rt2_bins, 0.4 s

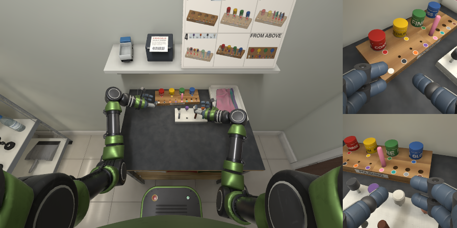R 588 -166 118, 80 33 -49, 38 -93 0, 26, tips 0 -22 146, 12 21 146, -12 21 147. L 628 109 116, 59 -53 -62, -67 -74 0, 29, tips 0 24 145, 12 -22 147, -12 -23 147. Base. Head 0 57. Camera 103 0 787, 54 0 -84, 0 -100 0

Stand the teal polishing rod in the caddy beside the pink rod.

0 99 103 119 128 128 136 202 128 128 128 128 128 128 128 128 128 128 128 128 128 128 128 195 128 128 128 128 128 128 128 128 128 128 128 128 128 128
